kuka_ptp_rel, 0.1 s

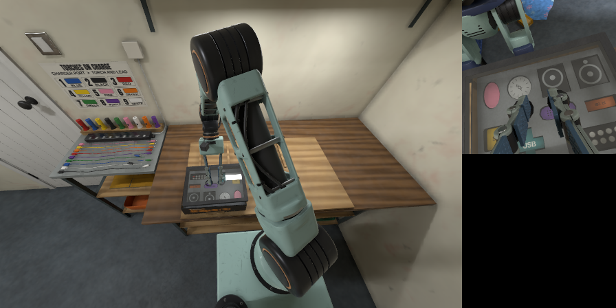R joints -29 40 -10 103 18 72 8, 333 176 135, -57 -1 -82, -2 100 0, 29. Torso joints 395. Base. Camera -4 130 725, 62 -4 -78, -7 -100 0

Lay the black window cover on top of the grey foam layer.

PTP_REL {A1 0.06, A2 0.25, A3 0.09, A4 0.10, A5 0.06, A6 -0.36, A7 -0.10}
GRIP(19.9)
